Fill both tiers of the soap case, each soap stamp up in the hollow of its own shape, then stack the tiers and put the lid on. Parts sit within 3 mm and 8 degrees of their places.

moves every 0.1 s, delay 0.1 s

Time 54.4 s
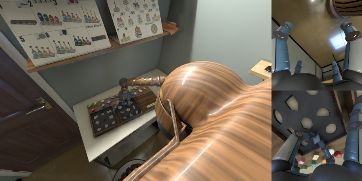C547 R474703395497600498435500576022t500478679i637500665m500519677r356500660e576613375 L385648128500600500568500573196t500610679i610500679m500390679r390500679e344594222 E453547

Rm499502501
hold
hold
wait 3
R501498500
R501493500
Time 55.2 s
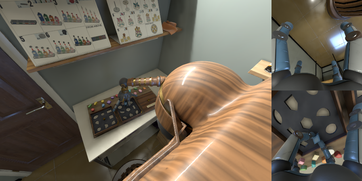C547 R474703395497600498435500576023t500477680i638500665m500520678r356500660e577613375 L385648128500600500568500573196t500610679i610500679m500390679r390500679e344594222 E453547

R501491500
R501492499t500502499
R500495499m500499500
R500497499
hold
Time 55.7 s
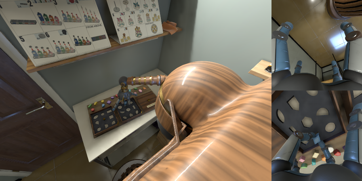C547 R474700395497600498435500576024t500479679i638500665m500522679r356500660e577612375 L385648128500600500568500573196t500610679i610500679m500390679r390500679e344594221 E453547

hold
Rm501499499
hold
R501500499
R501505499500498500500m500499500
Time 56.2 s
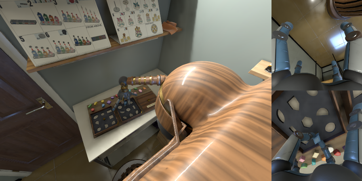C547 R474700395498600498435500576023t500479679i638500665m501522679r356500660e577612375 L385648128500600500568500573196t500610679i610500679m500390679r390500679e344594221 E453547

R501509500500496500500
R500509500
R500506500
R501504500e499500501
R501504500m499502501e497499502
